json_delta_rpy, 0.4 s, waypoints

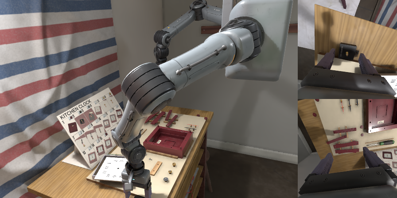R 483 -229 258, 0 0 -100, 0 100 0, 94. L 339 406 37, 0 0 -100, 100 7 0, 74. Base. Camera -9 960 697, 41 -83 -37, -90 -42 -6

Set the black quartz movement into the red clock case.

{"right": {"position": {"x": -0.1, "y": 0.0, "z": -1.0}}, "left": {"position": {"x": -0.8, "y": 1.8, "z": -13.7}}, "base": {"forward": -0.9, "left": 0.3, "turn_left": 0.0}}
